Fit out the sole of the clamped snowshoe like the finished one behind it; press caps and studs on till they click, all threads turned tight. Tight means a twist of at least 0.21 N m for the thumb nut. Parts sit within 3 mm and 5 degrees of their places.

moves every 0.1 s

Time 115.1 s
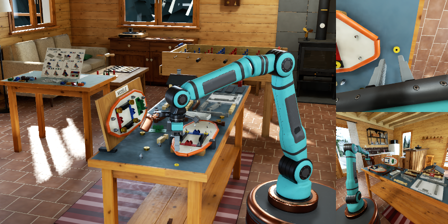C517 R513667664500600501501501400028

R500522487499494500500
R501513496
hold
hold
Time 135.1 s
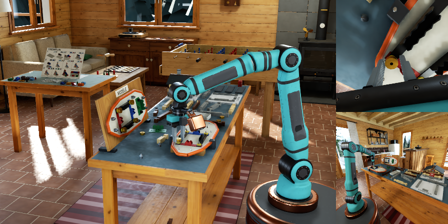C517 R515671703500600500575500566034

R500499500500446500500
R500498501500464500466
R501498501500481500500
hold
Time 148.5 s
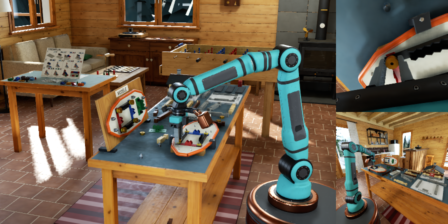C517 R515671703500600500542500591027

hold
hold
R501499501500523500500
R501499501500545500500
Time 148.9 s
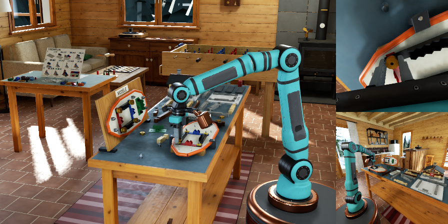C517 R515671703500600500551500586027

R501499501500564500500
R501499501500570500500
R501499501500572500500
R501499501500573500500
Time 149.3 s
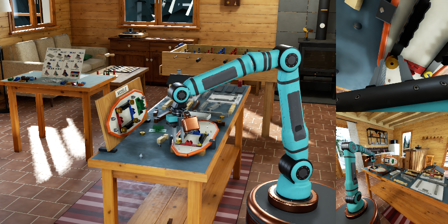C517 R515671703500600500596500527027

R501499501500573500500
R501499501500573500500
R501499501500573500500
R501499501500573500500
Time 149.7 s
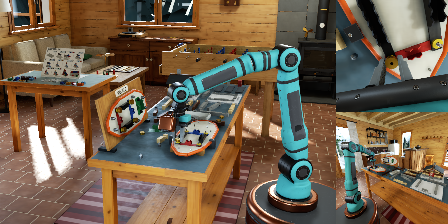C517 R515671703500600500586500449027

R501499501500572500500
R501499501500566500500
R501499501500559500500
R501499501500550500500
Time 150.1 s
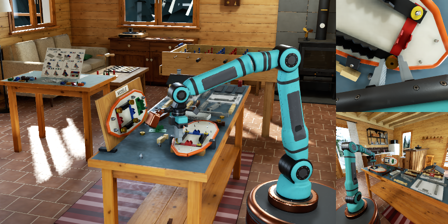C517 R515671703500600500538500407027

R501499501500544500500
R501499501500537500500
R501499501500533500500
R501499501500529500500
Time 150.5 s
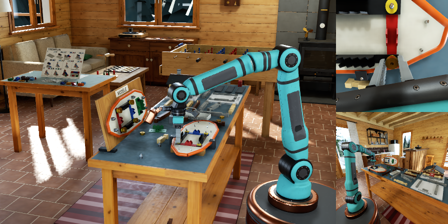C517 R515671703500600500490500401027

R501499501500527500500
R501499501500525500500
R501499501500523500500
R501499501500516500500
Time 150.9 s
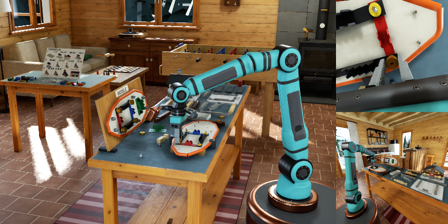C517 R515671703500600500464500407027

hold
R501499501500504501500
hold
hold
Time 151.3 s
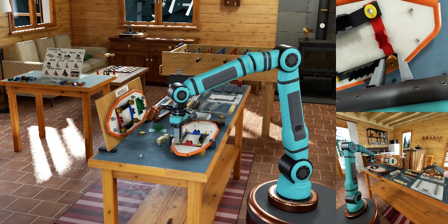C517 R515671703500600500459500409027

hold
R501499501500507500500
R501499501500513500500
R501499501500517500500
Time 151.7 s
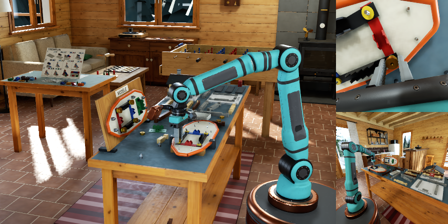C517 R515671703500600500452500412027

R501499501500517500500
R501499501500515500500
R501499501500512500500
R501499501500508500500
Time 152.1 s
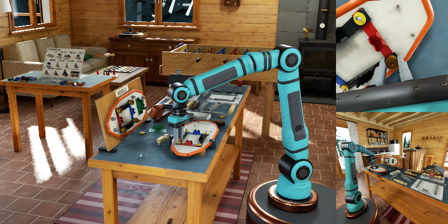C517 R515671703500600500438499421026

hold
hold
hold
hold
R501499501500507500500
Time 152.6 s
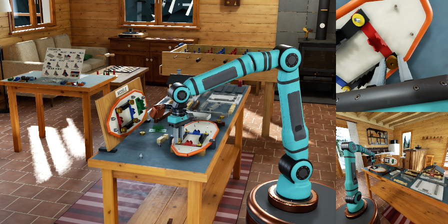C517 R515671703500600500437500423025

R501499501500515500500
R501499501500520500500
R501499501500520500500
R501499501500518499500
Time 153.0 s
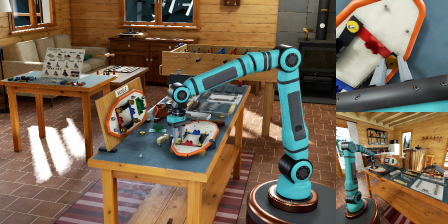C517 R515671703500600500423499436025

R501499501500514499500
R501499501500510500500
hold
hold
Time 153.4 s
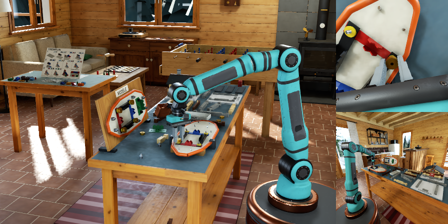C517 R515671703500600500418500443025

R501499501500500500500
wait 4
R501499501500499500511
hold
hold
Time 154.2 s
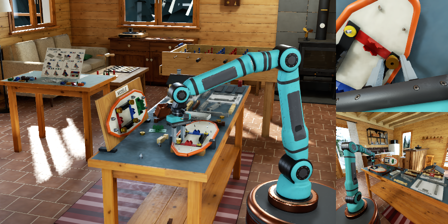C517 R515671703500600500418500443036

hold
R501496500
R501487500
R501476502500498500500
R500470513499488499500
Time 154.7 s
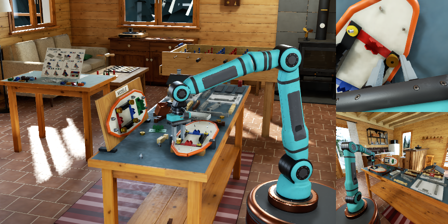C517 R515668703500600500418500442036

R499471526498475498500
R496480540496459496500
R492488549496448495500
R485495551497441494500
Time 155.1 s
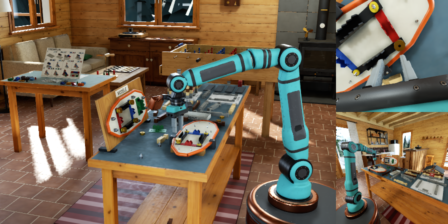C517 R514661714504600497445500417036

R478498549498437493540
R471499545499436493540
R467499542500436492538
R464499539501436493500
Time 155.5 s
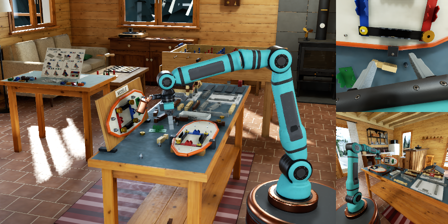C517 R506661729513599502511500401080

R462499537503436493500
R460499536504436494500
R458499535506436494500
R457502536507436495500
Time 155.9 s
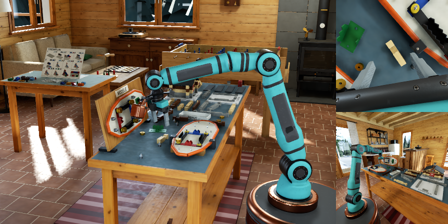C517 R493661740514598515574500432080

R456506536507437497500
R459515535507440498500
R464521532507445499500
R475525525506455500500
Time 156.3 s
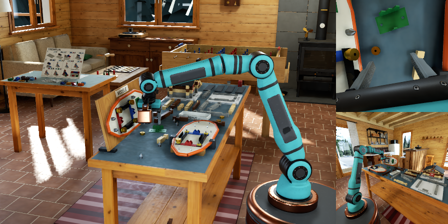C517 R479665751502596528600500494080

R484522518505467501500
R493515510503480501500
hold
hold
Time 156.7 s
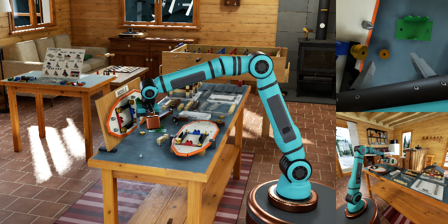C517 R475671756493595532597500523080

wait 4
R501499499
R501499498
hold
hold
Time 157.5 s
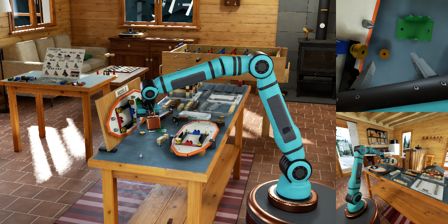C517 R475671756492594532597500524080

hold
hold
R501505503
R501512506
R501520509
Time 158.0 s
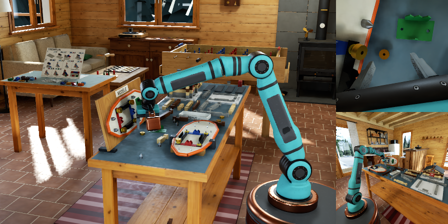C517 R475673756492594532597500524080

R500524510
R499522509
R500518507
R500511505
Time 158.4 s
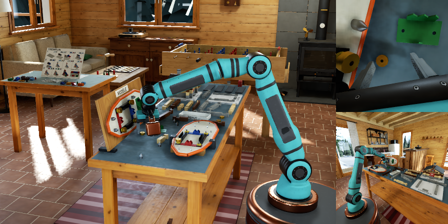C517 R474680759492594532597500524080

R500506502
R501502501
hold
hold
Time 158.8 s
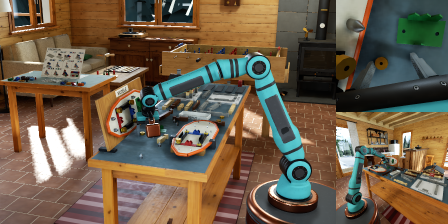C517 R474682760492594532597500524080

R501498500500500500460
R500498500500500500460
R500499500500500500460
R501499500500500500460
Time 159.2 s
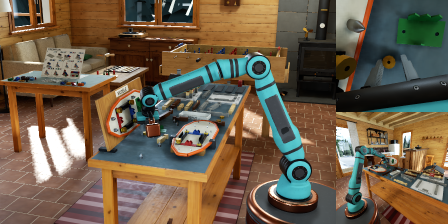C517 R474682760492595532597500524039

R501499500500500500461
hold
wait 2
R502487496
R504474491500498500500
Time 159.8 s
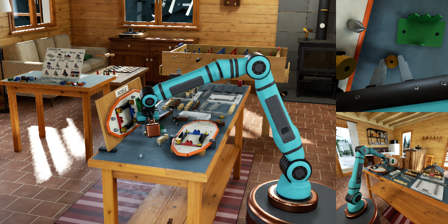C517 R474682760492595532597500524027

R508457485500491500500
R512449481500484500500
R520449480500477500500
R529455480500474500500
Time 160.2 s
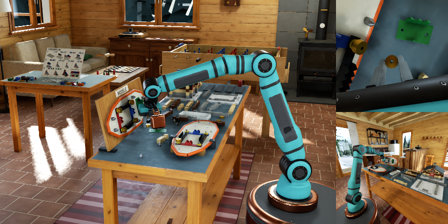C517 R477668755488595530593500537027

R538466482500472500500
R547476483500471500500
R558486484499467500500
R568493484499462500500
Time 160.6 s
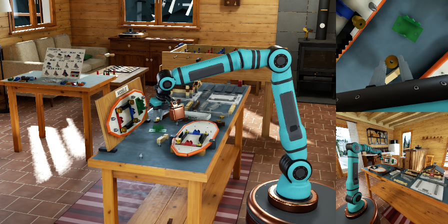C517 R491659749479595525576500565027

R575497484499459500500
R578498484500458500500
R573499485500463500500
R565499487500469500500
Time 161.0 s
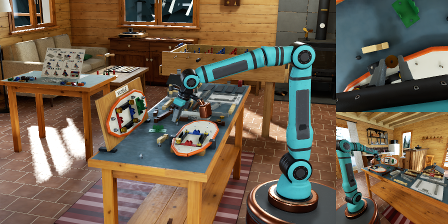C517 R515658744470594513539500592027

R551500489500477500500
R537499492500484499500
R522499495500491499500
hold
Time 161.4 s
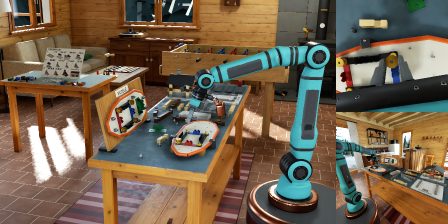C517 R528659741468594506518500598027

hold
R502499500
hold
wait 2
R497503501
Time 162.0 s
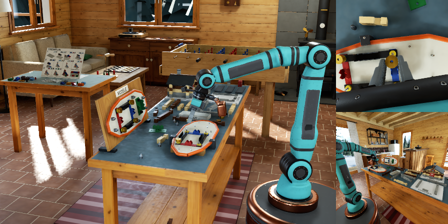C517 R529659741468595506517500598027

R494508502
R492514502
R494517502
R496518501
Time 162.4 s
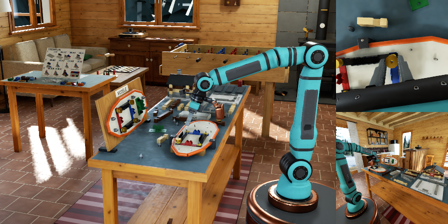C517 R527663742468595506517500598027

R499517501
R500512500
R501509500
R501508500
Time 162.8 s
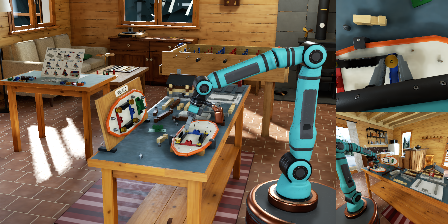C517 R527667742468595506517500598027

R501509500
hold
R501503500
hold
hold
R501499500
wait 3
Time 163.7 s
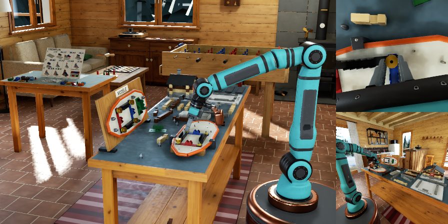C517 R526670742468595506517500598027

R501499500500500500510
R501499500500500500507
hold
hold
R501499500500500499500
